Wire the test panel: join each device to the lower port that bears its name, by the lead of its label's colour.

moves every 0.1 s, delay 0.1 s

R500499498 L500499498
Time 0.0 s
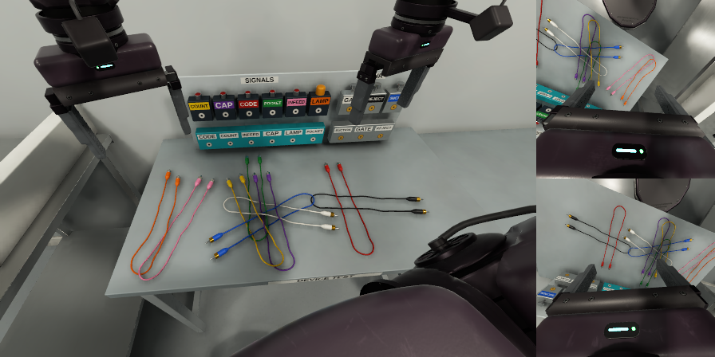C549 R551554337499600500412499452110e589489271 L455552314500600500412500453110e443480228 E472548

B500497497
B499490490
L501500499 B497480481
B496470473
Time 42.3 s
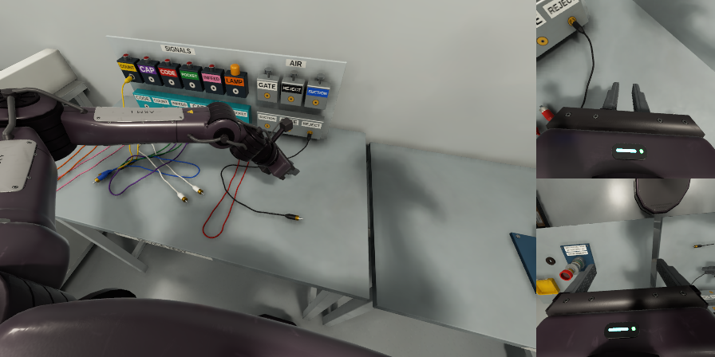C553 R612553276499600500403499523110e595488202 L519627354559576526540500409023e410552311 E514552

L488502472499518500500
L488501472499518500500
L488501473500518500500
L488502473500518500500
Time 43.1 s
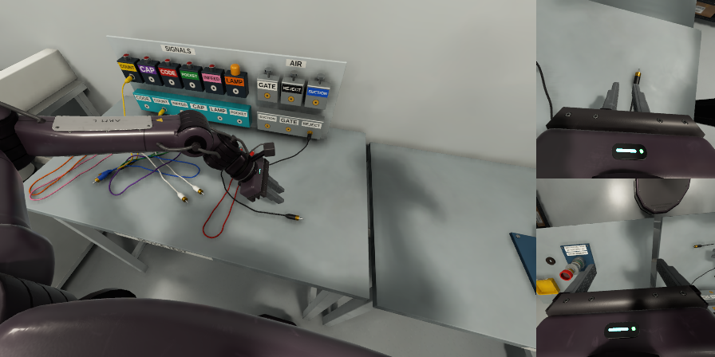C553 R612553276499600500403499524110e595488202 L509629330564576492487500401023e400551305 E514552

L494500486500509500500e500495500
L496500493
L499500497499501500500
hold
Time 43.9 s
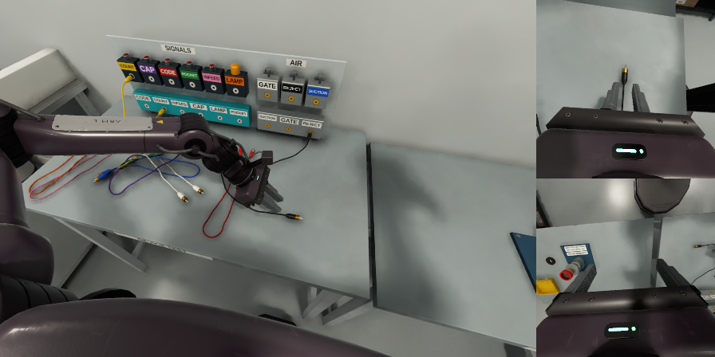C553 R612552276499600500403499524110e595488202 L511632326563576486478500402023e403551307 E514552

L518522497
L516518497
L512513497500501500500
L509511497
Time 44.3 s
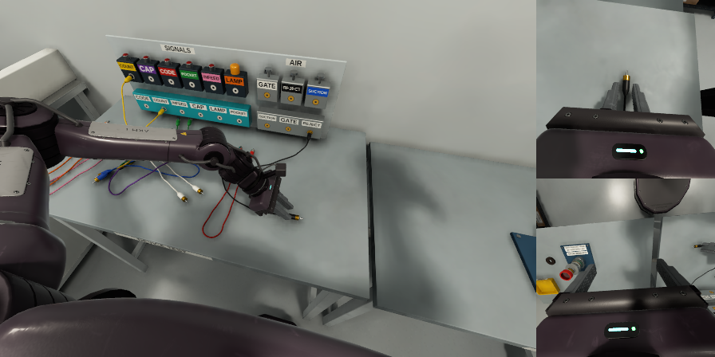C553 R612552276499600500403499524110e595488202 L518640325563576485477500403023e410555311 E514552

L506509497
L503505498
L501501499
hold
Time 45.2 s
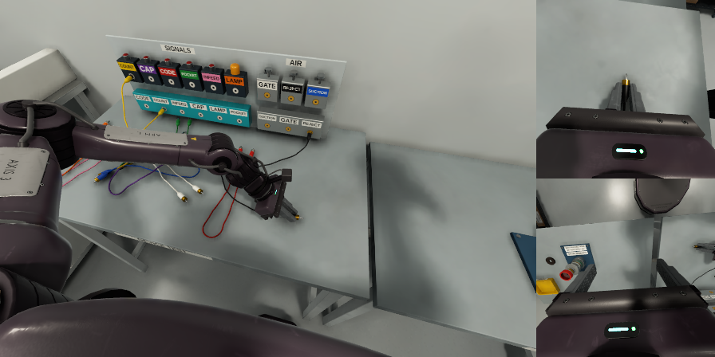C553 R612552276499600500403499524110e595488202 L520643325563577485477500403012e412556312 E514552

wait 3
L496492500500496500500
L494483500500491500500
L492474501500487500500
L490468502500484500500
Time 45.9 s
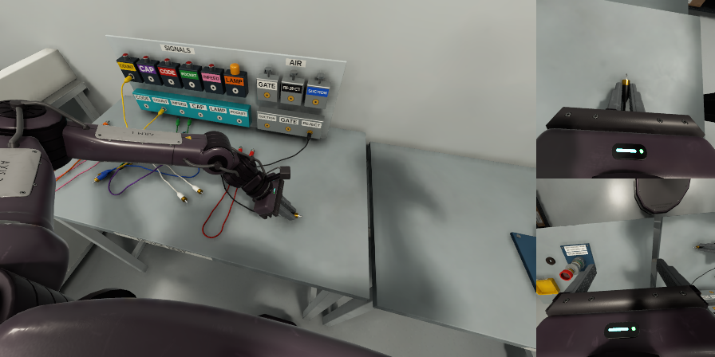C553 R612552276499600500403499524110e595488202 L518638325564577491486500401012e406554309 E514552

L490467505500483500500
L492469510500483500500
L494474515500482500500e492489495
L496477520500482500500
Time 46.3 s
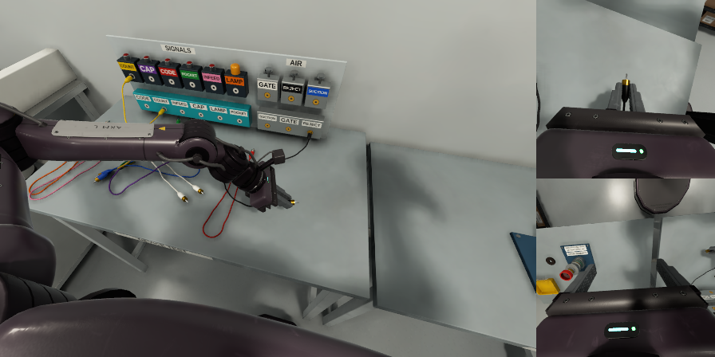C553 R612552277499600500403499524110e595488202 L515624329564577508513500401012e400550305 E514552

L498482525500482500500
L499485529501482500500
L500487533501482500500
L501487535500483500500
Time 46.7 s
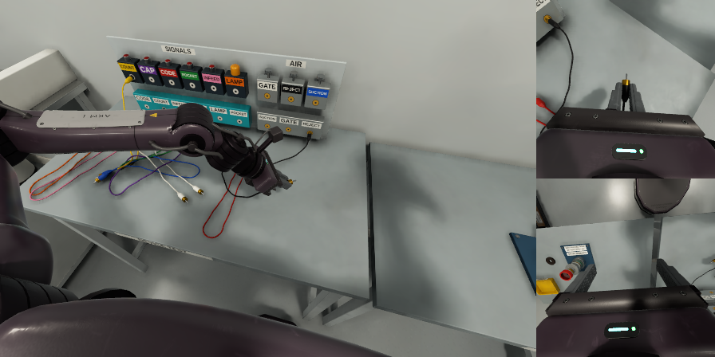C553 R612553277499600500403499523110e595488202 L514617341559576526540500408012e402548306 E514552

L500489536500483500500
L501489536500482500500e519492512
L501489535500482500500
L500488535501482500500
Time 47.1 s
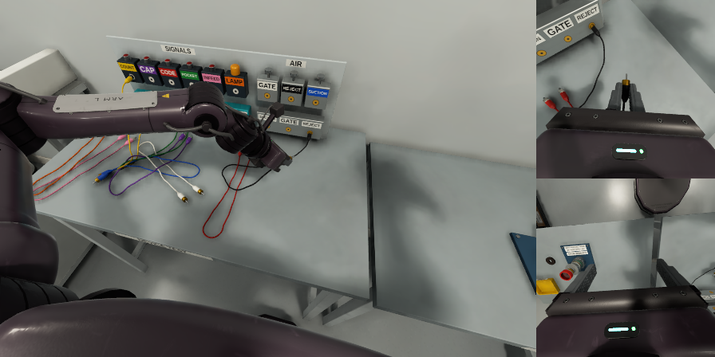C553 R612552276499600500403499524110e595488202 L514612357550577540563499422012e409544311 E514552

L501487535501482500500
L501489535500482501500
L501489535500482500500
L500488536501482500500
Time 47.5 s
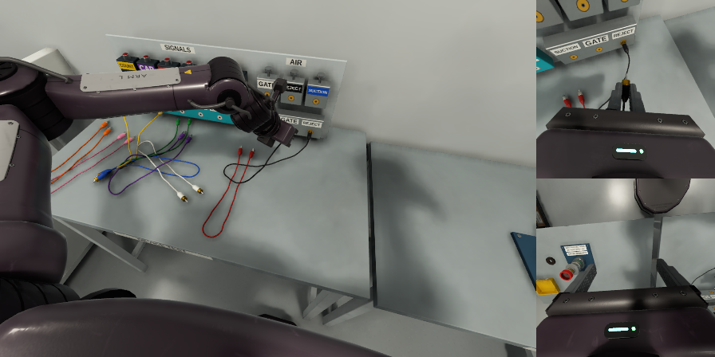C553 R612552276499600500403499524110e595487202 L515607374537577552582500443012e420542316 E514552

L500489535500482500500
L501489535500483500500
L501490533501485500500
L501491530501488500500
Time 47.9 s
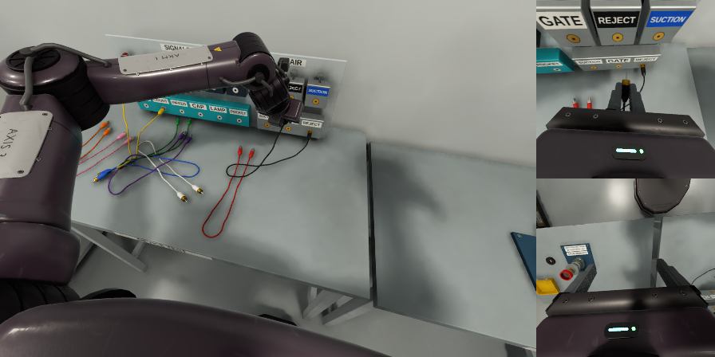C553 R612552276499600500403499524110e595487202 L516602390522577560594500466012e433540319 E514552

L502494524500493500500
L503497518500497500500
L501499509
hold
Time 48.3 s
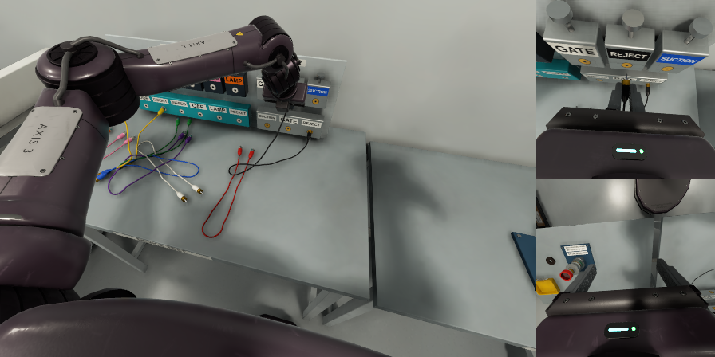C553 R612552276499600500403499524110e594487202 L517600400516577562597500476012e441540320 E514552

hold
hold
hold
L499500503
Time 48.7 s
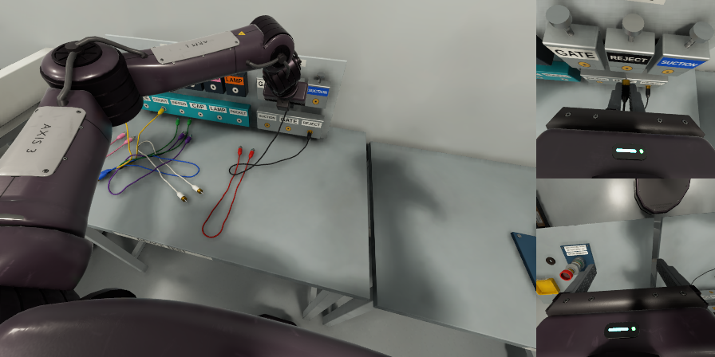C553 R612552276499600500403499524110e594488202 L517600400516577562597500475012e441540320 E514552

L500500506
L501500505
L501500504
L500499504
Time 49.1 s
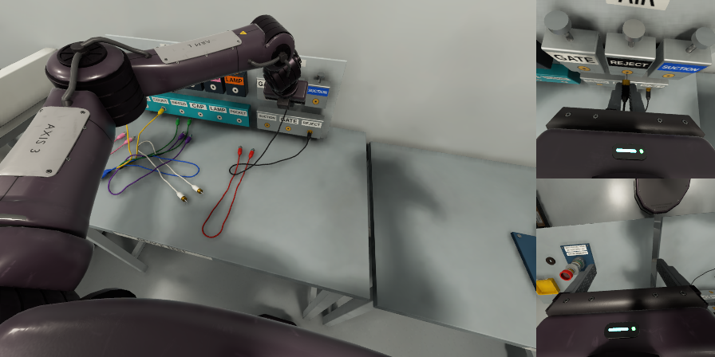C553 R612552276499600500403499524110e594487202 L517601403516577562597500475012e443541320 E514552

L499499503
L499500502
L499500502
hold
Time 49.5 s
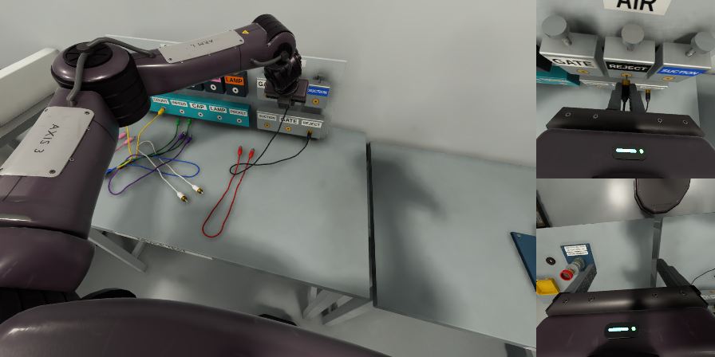C553 R612552276499600500403499524110e595488202 L518601404516577562597500475012e444541321 E514552

L499500501
hold
L499500503
L500500506
L501500509
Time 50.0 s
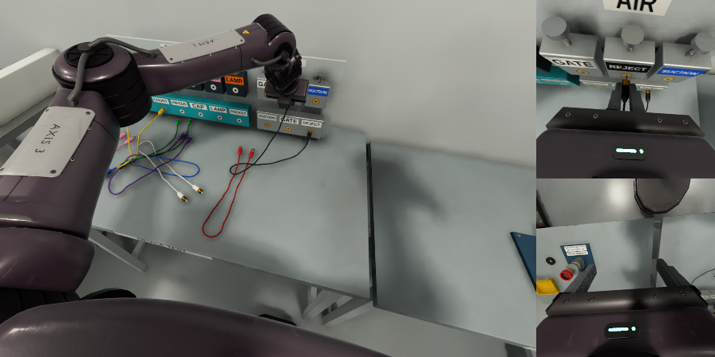C553 R612552277499600500403499524110e595488202 L518601405516577562597500475012e445541321 E514552

L502500512
L503500516
L503500520
L503500519
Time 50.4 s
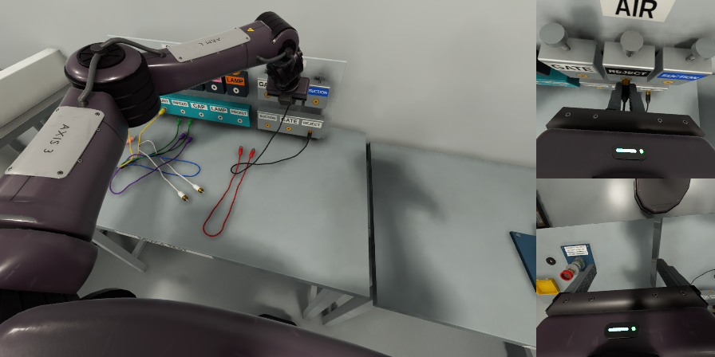C552 R612552277499600501403499524110e595488205 L519601408515578560597500475013e450541323 E514552

L502500516
L500500507e493497500
L497500498
L497500496
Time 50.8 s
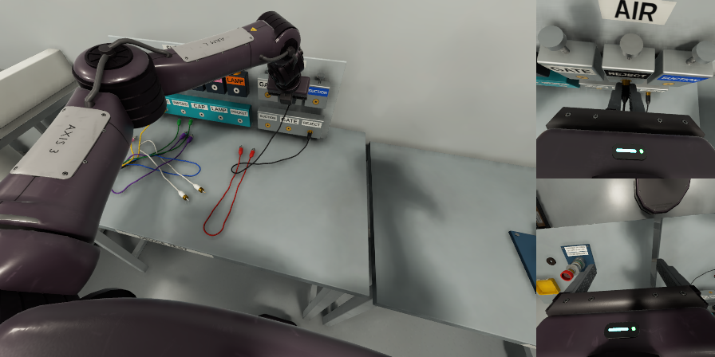C553 R612552277499600500403499523110e595488204 L519601408515578561597500475012e447541322 E514552

hold
hold
hold
L498499497500500500511
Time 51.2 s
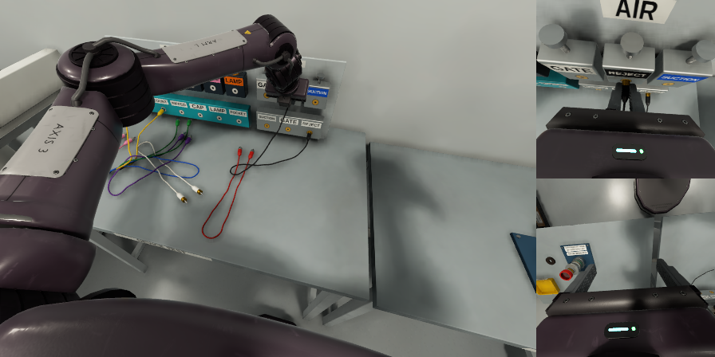C553 R612553276499600500403499523110e595488201 L518601406516577562597500475012e445541321 E514552

hold
L498499497
hold
hold
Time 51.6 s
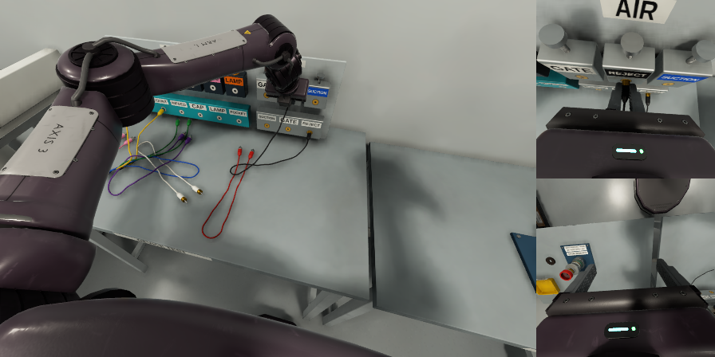C553 R611553276499600500403499524110e595488201 L518601406516577562597500475019e445540320 E514552

hold
L499498498
L497491492
L492483483
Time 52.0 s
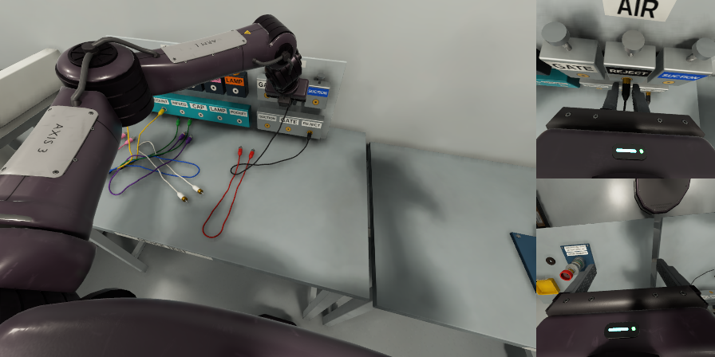C553 R612553276499600500403499524110e595488202 L518601405516577562597500475023e444540320 E514552

L480481473499500500500
L468487467498500501500
L459499469497500501500
L454511474495500501500
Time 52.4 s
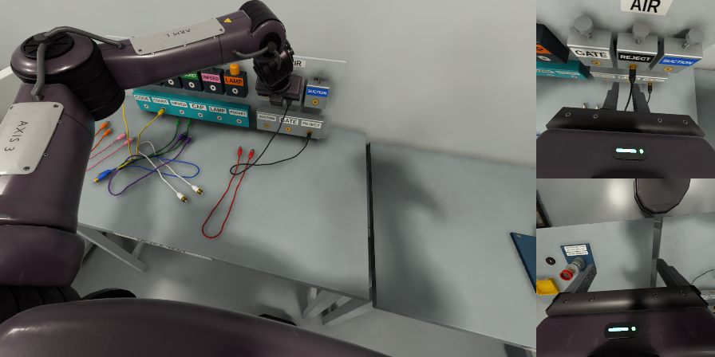C553 R611553276499600500403499523110e595488201 L510594395515577561597500475023e433537319 E514552

L452518476495499501500
L453519476495500501500
L453518475495500501500e461505481
L453517475495500501500
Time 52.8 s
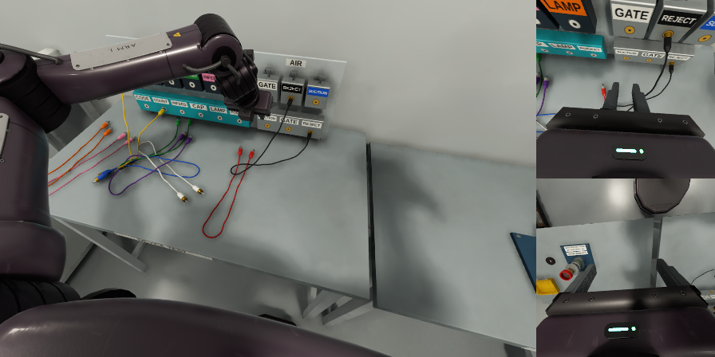C553 R612552276499600500403499523110e595488202 L488602383514582555597500476023e409540310 E514552

L454516475496500501500
L454518475496500501500
L454517476495500501500
L454517476495500501500
